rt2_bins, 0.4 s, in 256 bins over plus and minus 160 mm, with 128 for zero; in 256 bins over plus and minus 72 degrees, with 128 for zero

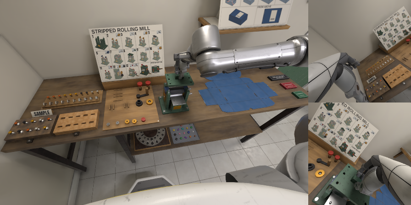R 578 -210 219, -2 0 -100, 100 0 -2, 10, tips 16 38 134, 25 64 136, 5 63 136, -11 46 60. L 435 517 445, 0 0 -100, -100 0 0, 104, tips 9 10 133, 25 -112 135, 6 -113 135, -11 -113 131. Base. Head -9 51. Camera 130 -11 598, 61 -10 -78, -16 -99 0

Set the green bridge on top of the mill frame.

0 124 131 126 128 128 129 255 127 128 128 128 128 128 128 128 128 128 128 128 128 128 128 128 128 128 0 128 128 128 128 128 128 128 128 128 128 128 128 128 128 128 128 128
